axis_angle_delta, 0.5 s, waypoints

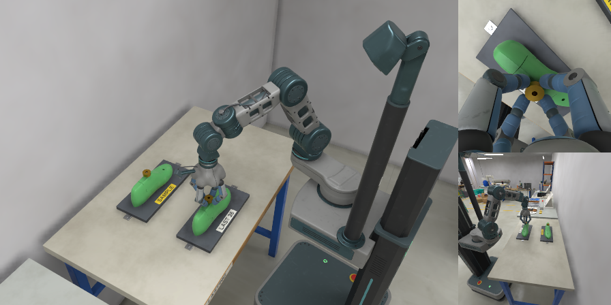R 386 337 122, 0 0 -100, 13 -99 0, 29, tips 0 -23 158, 24 0 157, 0 25 158, -24 0 158. Base. Camera -226 1066 1149, 45 -61 -66, -80 -61 2

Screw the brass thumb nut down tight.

position: 0.0 -0.2 0.1; rotation: 0.00 0.00 1.00 65.8; gripper: 4.1; thumb: 0.0 -0.7 -0.1; index: 0.6 0.0 0.0; middle: 0.0 0.5 -0.1; ring: -0.6 0.0 -0.1
